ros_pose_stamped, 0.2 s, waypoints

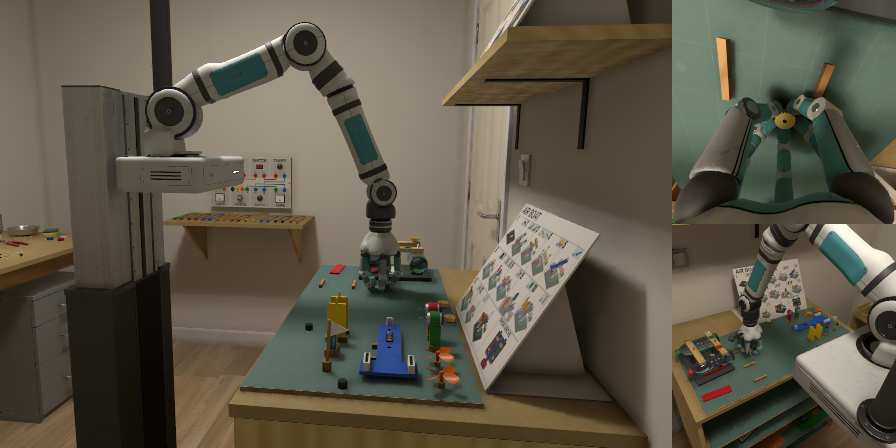R 563 112 885, 0 0 -100, 74 -67 0, 22, tips 0 -18 148, 19 -6 148, 12 16 148, -11 16 148, -17 -5 148. Base. Camera 600 -1149 1245, -12 98 -15, 99 12 1
pose: {position: {x: 0.5634, y: 0.1120, z: 0.8855}, orientation: {x: -0.913, y: -0.407, z: 0.001, w: 0.000}}
gripper: {position: 0.0218}
thumb: {thumb_x: 0.0000, thumb_y: -0.0176, thumb_z: 0.1479}
index: {index_x: 0.0185, index_y: -0.0059, index_z: 0.1481}
middle: {middle_x: 0.0116, middle_y: 0.0161, middle_z: 0.1483}
ring: {ring_x: -0.0112, ring_y: 0.0155, ring_z: 0.1480}
little: {little_x: -0.0168, little_y: -0.0051, little_z: 0.1483}
base: {forward: 0.0000, left: 0.0000, turn_left: 0.000}

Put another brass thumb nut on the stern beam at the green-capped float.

pose: {position: {x: 0.5630, y: 0.1120, z: 0.8842}, orientation: {x: -0.913, y: -0.407, z: 0.002, w: 0.001}}
gripper: {position: 0.0055}
thumb: {thumb_x: 0.0000, thumb_y: -0.0108, thumb_z: 0.1427}
index: {index_x: 0.0076, index_y: -0.0029, index_z: 0.1410}
middle: {middle_x: 0.0047, middle_y: 0.0067, middle_z: 0.1412}
ring: {ring_x: -0.0047, ring_y: 0.0060, ring_z: 0.1409}
little: {little_x: -0.0059, little_y: -0.0021, little_z: 0.1411}
base: {forward: -0.0001, left: -0.0001, turn_left: 0.000}
